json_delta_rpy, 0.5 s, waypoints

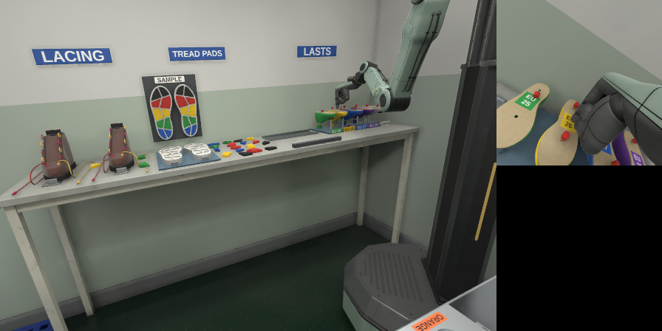R 382 -547 959, 22 -8 -97, 67 -72 21, 0, tips 27 53 97, 23 57 149, 8 52 90, -13 49 80. Base. Camera 292 1085 1111, 38 -87 -31, -92 -38 -7

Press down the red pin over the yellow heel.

{"arm": {"position": {"x": 2.9, "y": -4.5, "z": -0.6}, "rotation": {"roll": -0.1, "pitch": 0.1, "yaw": 0.0}, "thumb": {"thumb_x": -0.1, "thumb_y": 0.7, "thumb_z": 0.4}, "index": {"index_x": -0.3, "index_y": 0.1, "index_z": 0.6}, "middle": {"middle_x": 0.0, "middle_y": -0.2, "middle_z": 0.1}, "ring": {"ring_x": 0.1, "ring_y": -0.3, "ring_z": 0.1}}}
